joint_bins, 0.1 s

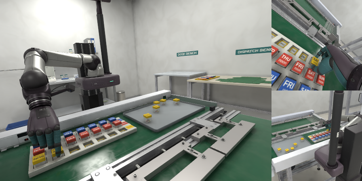R joints 74 83 70 73 -73 37 -6, 607 -338 41, 0 0 -100, 100 1 0, 18, tips 16 25 124, 16 71 125, 7 45 63, -10 42 56, -22 42 51. Torso joints 751. Base. Camera 1067 -345 286, -80 56 -21, 59 81 -8

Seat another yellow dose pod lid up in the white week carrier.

128 124 128 131 129 128 131 55 128 127 128 128 128 128 128 128 128 128 128 128 128 128 128 128 128 128 128
